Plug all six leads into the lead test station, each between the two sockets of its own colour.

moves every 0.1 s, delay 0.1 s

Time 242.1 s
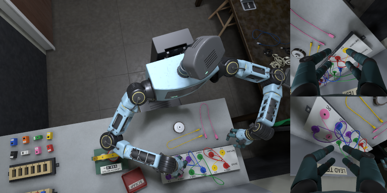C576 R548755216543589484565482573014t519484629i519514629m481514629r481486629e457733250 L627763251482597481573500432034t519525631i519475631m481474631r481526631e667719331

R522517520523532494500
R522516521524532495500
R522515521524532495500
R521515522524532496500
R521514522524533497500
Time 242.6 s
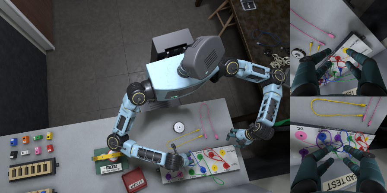C576 R557762224544589494587459529023t519480631i519520631m481519631r481480631e464739250 L627763251482597481573500432034t519525631i519475631m481474631r481526631e667719331

R521514523524533497500
R521513524524533498500
R521513524524532499500
R520513525524532500500
R520512525524532501500
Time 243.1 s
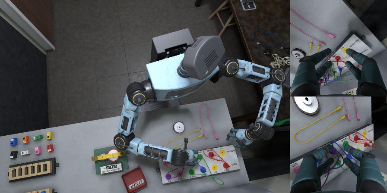C576 R565767233545589503587457475023t519480631i519520631m481519631r481480631e472746252 L627763251482597481573500432034t519525631i519475631m481474631r481526631e667719331

R520513526524533501500
R520512526524533502500
R520514527524532503500
R519514527524532504500
R518516527523531504500
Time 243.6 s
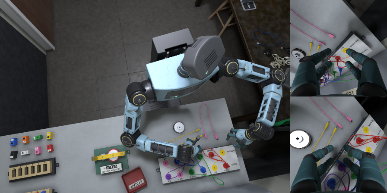C576 R574773243546588512566476429023t519480631i519520631m481519631r481480631e480753256 L627763251482597481573500432034t519525631i519475631m481474631r481526631e667719331

R517517525522529504500
R514518522518524504500
R511517518515519503500
R506512512509512502500
hold
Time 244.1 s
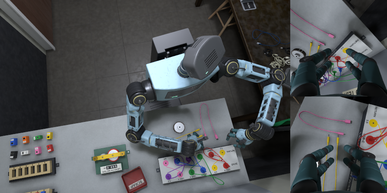C576 R579779251546587519540499409023t519480631i519520631m481519631r481480631e485758262 L628763251482597481573500432034t519525631i519475631m481474631r481526631e667719331

R500502503
hold
R499500501
hold
R499501501501500499500
R502505502503500494500
R506510504505500487500
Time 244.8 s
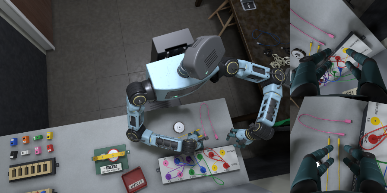C576 R580780252547586520539500408023t519480631i519520631m481519631r481480631e485759263 L628763251482597481573500432034t519525631i519475631m481474631r481526631e667719331

R512517506509500478500
R516522507512501471500
R518527508513501467500
R517529507513502466500
R514528505512502469500
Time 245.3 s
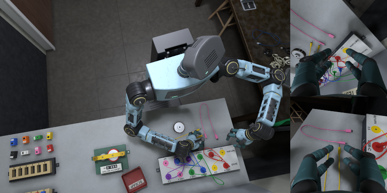C576 R586787255571564531539501408024t519480631i519520631m481519631r481480631e480766274 L627763251482597481573500432034t519525631i519475631m481474631r481526631e667719331

R510527504510502474500
R507524503506502483500
R504522502503501490500
R502514502501501496500
R501508501
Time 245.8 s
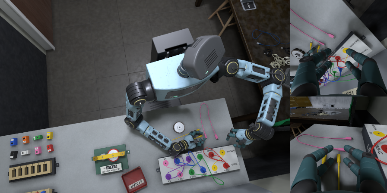C576 R591797256586538535538500407024t519480631i519520631m481519631r481480631e482770283 L628763251482597481573500432034t519525631i519475631m481474631r481526631e667719331

R500502501
hold
Rm500501501
hold
Rt500504500i500496501m500496501r500504501
R500500501i500496500
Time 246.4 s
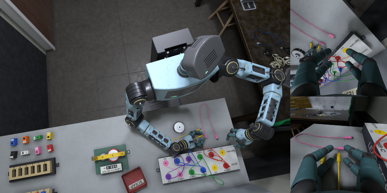C576 R591797256586537535537500407023t519481631i519520631m481519631r481480631e482770283 L627763251482597481573500432034t519525631i519475631m481474631r481526631e667719331

R500499502500501500500t500502500i500498500m500499500r500502500
R501499502t500507498i500490497m500488496r500511496
Rt500513495i500481492m500479491r500521491
R500501501t500514494i500479491m500477490r500522490
R499502501t500495502i500505502m500505502r500496502
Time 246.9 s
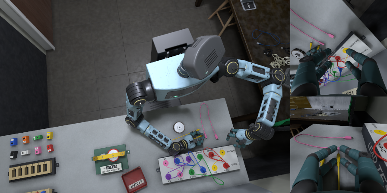C576 R591797256586537534537500407000t519493628i519505627m481510629r481489629e482770283 L628763251482597481573500432034t519525631i519475631m481474631r481526631e667719331

R499503501m500507503r500494503
Rm500508503r500494503
Rt500497501i500506502m500507502r500494502
Rm500507502r500494502
Rr500493502
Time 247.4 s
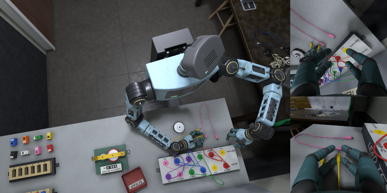C576 R591797256587537534536500407014t519484631i519515631m481514631r481487630e482770283 L627763251482597481573500432034t519525631i519475631m481474631r481526631e667719331

Rm500507502
Rr500493502
Rm500507502r500493502
Rt500505500i500496500m500499501r500500502
Rm500497501r500503501
Rt500505500i500495500m500496500
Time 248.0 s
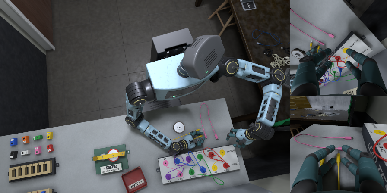C576 R591797256587537534536500407011t519487631i519514631m481514631r481486631e482770283 L627763251482597481573500432034t519525631i519475631m481474631r481526631e667719331

Rt500505500i500495500m500494500r500505500
Rt500505500i500495500m500493499r500506499
Rt500505500i500495500m500493499r500507499
Rt500504500i500495500m500498499r500502499
Rt500504498i500495497m500491496r500508496
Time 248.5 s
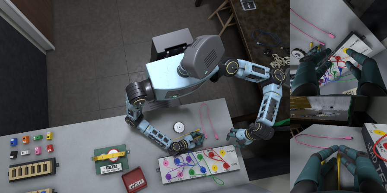C576 R591797256587537534536500407000t519494632i519508631m481512632r481488632e482770283 L627763251482597481573500432034t519525631i519475631m481474631r481526631e667719331

Rt500514492i500479488m500475487r500524487
Rt500509495i500486492m500482492r500518492
Rt500501499i500497498m500493497r500506498
Ri500498499m500494498
Rt500500499i500498499
Rt500489501i500510501m500491496r500510496
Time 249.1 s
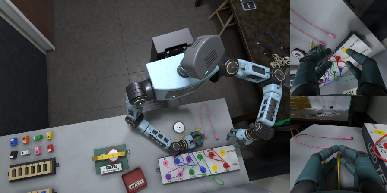C576 R591797256587537534536500407000t519494630i519507630m481511631r481489631e482770283 L627763251482597481573500432034t519525631i519475631m481474631r481526631e667719331

Rt500486501i500512501m500485493r500517492
hold
Rm500485492
Ri500503500r500516492
hold
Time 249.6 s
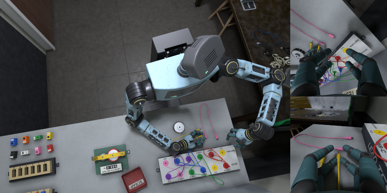C576 R591797256587537534536500407022t519480631i519518631m481511631r481489631e482770283 L627763251482597481573500432034t519525631i519475631m481474631r481526631e667719331

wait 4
R498497500
R498491500
R498482500
R499471501500500499500
R498459501501499497500
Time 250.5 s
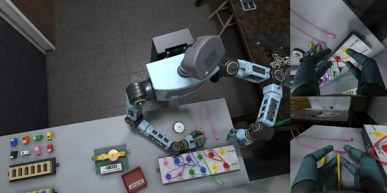C576 R591793256586537534536500407023t519480631i519519631m481511631r481490630e481770283 L628763251482597481573500432034t519525631i519475631m481474631r481526631e667719331

R497448502502498496500
R496436502503497494500
R495428503504496494500
R494423504503496494500
R494420505503495494500
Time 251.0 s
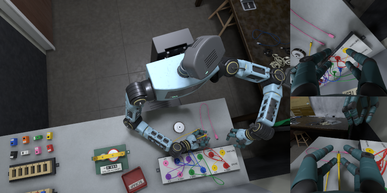C576 R590769257587530538539501408023t519480631i519519631m481511631r481490630e480768278 L628763251482597481573500432034t519525631i519475631m481474631r481526631e667719331

R493420506503494495500
R494419507502493495500
R494419508502492496500
R494419509501492496500
R494420511501491497500
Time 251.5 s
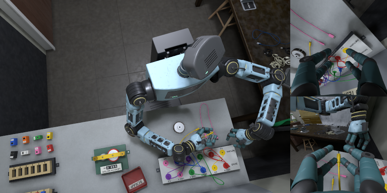C576 R588737259585525546547501412023t519480631i519519631m481511631r481490630e484762267 L628763251482597481573500432034t519525631i519475631m481474631r481526631e667719331

R495420512500491498500
R496420513500491499500
R497420514499490500500
R499420515498490501500
R500420517497489502500
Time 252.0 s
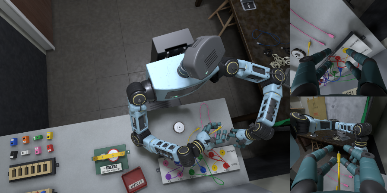C576 R587705264579525556558500419023t519480631i519519631m481511631r481490630e496749252 L628763251482597481573500432034t519525631i519475631m481474631r481526631e667719331

R503420519496489504500
R505421521495489505500
R508425524494489506500
R510432525493490507500
R512444523493492507500
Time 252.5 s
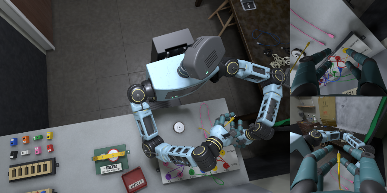C576 R590675272567535566570500429023t519480631i519519631m481511631r481490630e512721242 L628763251482597481573500432034t519525631i519475631m481474631r481526631e667719331

R511456520494494506500
R508473514496496504500
R503486508
hold
hold
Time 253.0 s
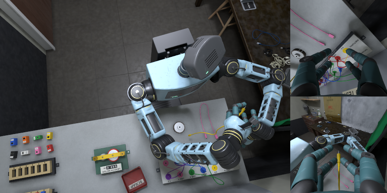C576 R593664277560542567574501433023t519480631i519519631m481511631r481490630e519706243 L628763251482597481573500432034t519525631i519475631m481474631r481526631e667719331

hold
hold
hold
hold
hold
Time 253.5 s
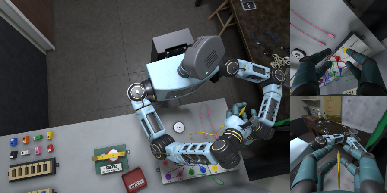C576 R593664277561542567574500433023t519480631i519519631m481511631r481490630e519706243 L628763251482597481573500432034t519525631i519475631m481474631r481526631e667719331

hold
R497500501
hold
hold
hold
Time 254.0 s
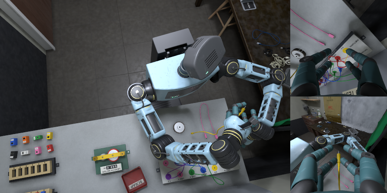C576 R593664277561542567574500433023t519480631i519519631m481511631r481490630e519706243 L628763251482597481573500432034t519525631i519475631m481474631r481526631e667719331

hold
hold
hold
hold
hold
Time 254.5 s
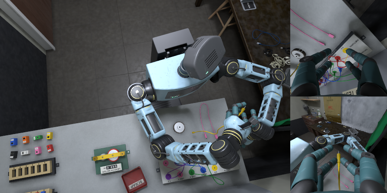C576 R593664277561542567574500433023t519480631i519519631m481511631r481490630e519706243 L628763251482597481573500432034t519525631i519475631m481474631r481526631e667719331

hold
hold
hold
hold
hold
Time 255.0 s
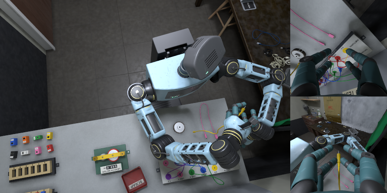C576 R593664277561542567574500433023t519480631i519519631m481511631r481490630e519706243 L628763251482597481573500432034t519525631i519475631m481474631r481526631e667719331

hold
L495496501500507500500t500499500i500501500m500501500r500498500
L491493502500515500500t500493498i500510498m500510498r500489497
L485491503500524500500t500497500i500502500m500503500r500497500
L481491503500531499500t500492498i500511497m500512497r500488497
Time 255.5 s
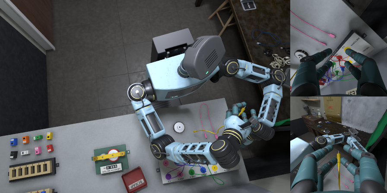C576 R593664277561542567574500433023t519480631i519519631m481511631r481490630e519706243 L626761251480597484564500423025t519521630i519480630m481479630r481520630e667719330

L477493503500536499500t500501501i500497501m500498501r500503501
L474496504500539500500i500497501
L471498504500541500500t500504501
L468499505500541500500
L465500506500541500500
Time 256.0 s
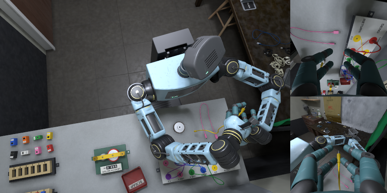C576 R593664277561542567574500433023t519480631i519519631m481511631r481490630e519706243 L616760253475597495517500401028t519522631i519478631m481478631r481522631e665721321

L462501507500540500500
L458501509500539500500
L455502511500537501500
L456501512500531501500
L461501512500524500500
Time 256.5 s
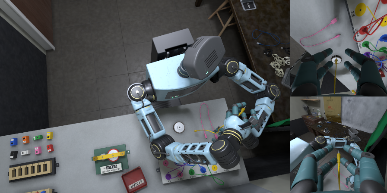C576 R593664277561542567574500433023t519480631i519519631m481511631r481490630e519706243 L600761256476597509466500406029t519523631i519478631m481478631r481522631e659725310

L473500509500514500500
L485499506500507500500
R499499501
hold
hold
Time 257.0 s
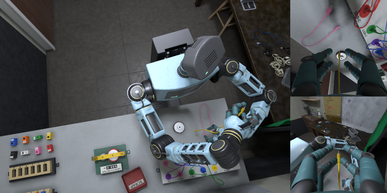C576 R593664277561542567574500433023t519480631i519519631m481511631r481490630e519706243 L593761258477597512454500411029t519523631i519478631m481478631r481522631e656726306

hold
hold
hold
L495508505500489500500
L491517510500478500500
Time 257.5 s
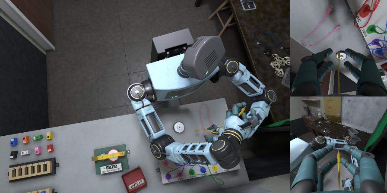C576 R593664277561542567574500433023t519480631i519519631m481511631r481490630e519706243 L593761258477597511456500410029t519523631i519478631m481478631r481522631e657726307

L488524514500469500500
L486526516500466500500
L485527517500465500500
L484527517500465500500
L483527517500464500500
